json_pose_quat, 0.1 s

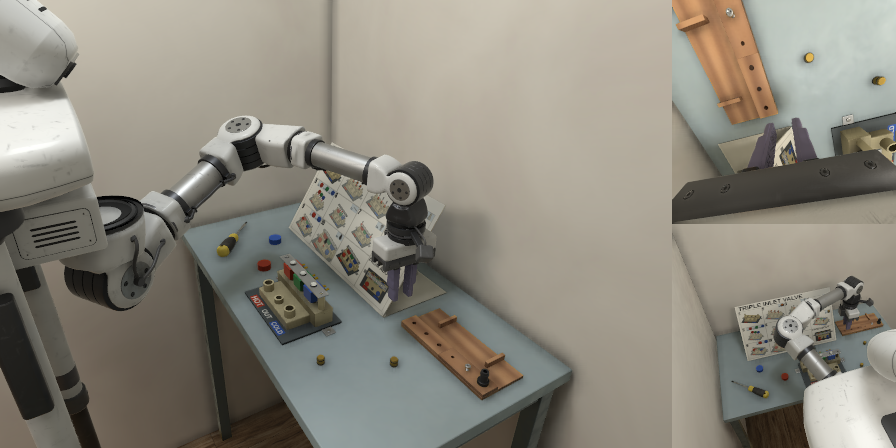R 713 -161 95, 0 -1 -100, -100 5 0, 23. Base. Camera 208 -750 646, 46 75 -47, 86 -51 1
{"arm": {"position": [0.713, -0.161, 0.095], "rotation": [0.004, 0.688, -0.725, 0.004], "gripper": 0.023}, "base": [0.000, 0.000, 0.000]}

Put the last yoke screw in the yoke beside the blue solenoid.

{"arm": {"position": [0.727, -0.204, 0.092], "rotation": [0.007, 0.814, -0.581, 0.006]}}
